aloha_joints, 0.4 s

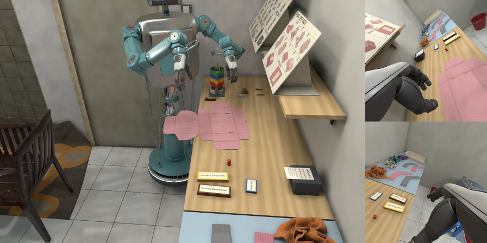R joints 74 14 -46 85 20 -108 85, 612 -133 406, 22 21 -95, 72 -69 2, 96, tips 15 -17 120, 21 110 123, 4 111 122. L joints 26 46 -24 134 34 -93 41, 421 238 270, 4 0 -100, -100 9 -4, 34, tips 16 -22 124, 24 -72 126, 6 -71 125. Torso joints 420. Base. Camera 1790 -640 988, -79 32 -53, 40 92 -5
[0.458, 0.801, -0.416, 2.341, 0.590, -1.619, 0.719, 0.36, 0.016, -0.022, 0.124, 0.024, -0.072, 0.126, 0.006, -0.071, 0.125, 1.283, 0.237, -0.805, 1.481, 0.351, -1.884, 1.487, 1.00, 0.015, -0.017, 0.120, 0.021, 0.110, 0.123, 0.004, 0.111, 0.122, 0.420, 0.000, 0.000, 0.000]

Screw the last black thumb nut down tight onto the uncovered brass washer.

[0.136, 0.934, -0.240, 2.393, 0.441, -1.566, 0.954, 0.37, 0.016, -0.022, 0.124, 0.024, -0.072, 0.126, 0.006, -0.072, 0.125, 1.283, 0.237, -0.805, 1.481, 0.351, -1.884, 1.487, 1.00, 0.015, -0.017, 0.120, 0.021, 0.111, 0.121, 0.004, 0.111, 0.122, 0.420, 0.000, 0.000, 0.000]
